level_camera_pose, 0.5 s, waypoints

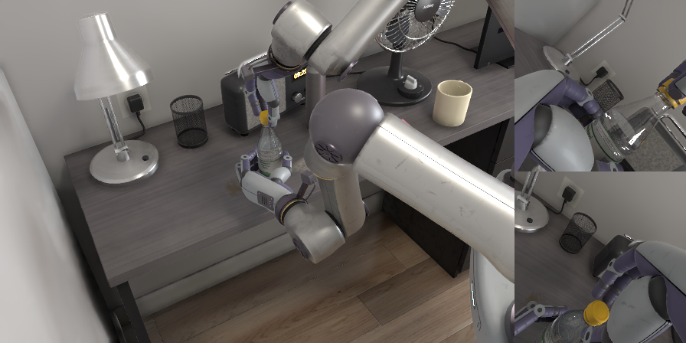R -18 541 819, 1 100 0, -43 1 90, 37, tips 16 25 137, 25 78 137, 5 78 138, -14 79 134. L -20 647 820, 16 6 99, 99 0 -16, 45, tips 16 -16 137, 25 -77 138, 5 -77 138, -14 -77 134. Camera 745, -4 64 77, 100 7 0
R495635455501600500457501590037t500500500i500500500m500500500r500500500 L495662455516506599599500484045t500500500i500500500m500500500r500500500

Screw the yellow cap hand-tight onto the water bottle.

R496636455501600500405501530023t500510500i499494501m500492500r501491500 L495662455516506599599500484030t501480497i500510498m500506498r499503499
